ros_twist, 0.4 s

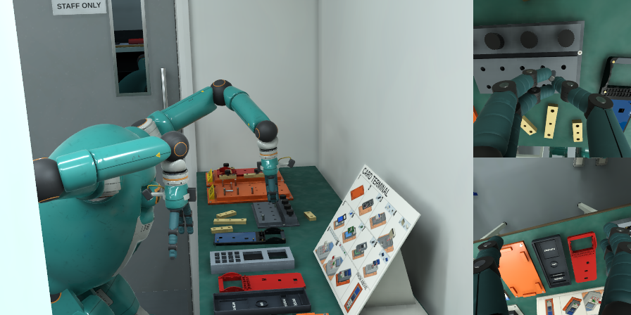R 326 -368 171, 0 1 -100, 0 100 1, 126, tips 0 -75 146, 12 74 147, -12 74 147. L 517 204 84, 7 6 -100, 10 -99 -5, 0, tips 0 8 144, 12 -9 147, -12 -3 144. Base. Camera 640 -1674 720, -12 96 -25, 99 12 -4

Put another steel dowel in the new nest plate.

right_twist: {linear: {x: 0.000, y: 0.000, z: 0.000}, angular: {x: 0.00, y: 0.00, z: 0.00}}
right_gripper: {position: 0.126}
right_thumb: {thumb_x: 0.000, thumb_y: 0.000, thumb_z: 0.000}
right_index: {index_x: 0.000, index_y: 0.000, index_z: 0.000}
right_middle: {middle_x: 0.000, middle_y: 0.000, middle_z: 0.000}
left_twist: {linear: {x: -0.001, y: 0.217, z: 0.007}, angular: {x: 0.03, y: -0.01, z: 0.17}}
left_gripper: {position: 0.000}
left_thumb: {thumb_x: 0.000, thumb_y: 0.000, thumb_z: 0.000}
left_index: {index_x: 0.000, index_y: 0.000, index_z: 0.000}
left_middle: {middle_x: 0.000, middle_y: 0.000, middle_z: 0.000}
cmd_vel: {linear: {x: 0.000, y: 0.000}, angular: {z: 0.000}}
